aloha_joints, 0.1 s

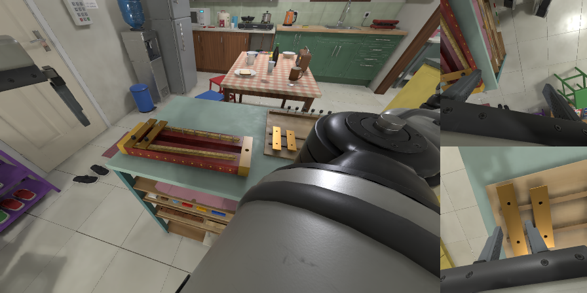R joints 90 129 -100 38 94 -91 -25, -157 -726 64, -5 12 -99, 91 41 0, 40. L joints 117 8 -93 77 -64 97 -110, 428 -20 275, 0 0 -100, 0 100 0, 110. Torso joints 379. Base. Head -51 44. Camera 92 -63 426, 45 -55 -70, -77 -63 0
[2.047, 0.132, -1.615, 1.341, -1.115, 1.695, -1.913, 1.00, 1.575, 2.251, -1.743, 0.671, 1.646, -1.589, -0.432, 0.37, 0.379, 0.000, 0.000, 0.000, -0.885, 0.775]

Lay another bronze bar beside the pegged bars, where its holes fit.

[2.047, 0.132, -1.615, 1.341, -1.115, 1.695, -1.913, 1.00, 1.631, 2.236, -1.790, 0.638, 1.629, -1.563, -0.445, 0.37, 0.379, 0.000, 0.000, 0.001, -0.885, 0.775]
